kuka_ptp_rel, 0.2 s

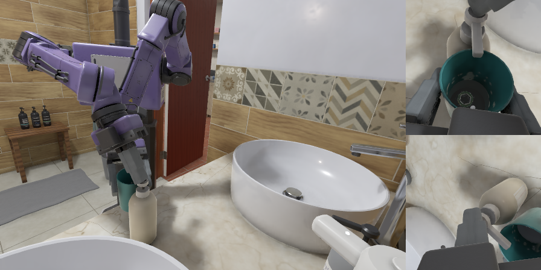R joints 100 -13 66 44 106 56 -129, 619 188 174, 27 46 -85, -19 -84 -51, 0. L joints 131 -5 24 113 44 60 -46, 560 156 107, 72 32 -61, 42 -91 2, 70. Torso joints 709. Camera 1003 278 413, -94 9 -34, 6 99 8

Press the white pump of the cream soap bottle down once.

R: GRIP(0.1)
L: GRIP(67.0)
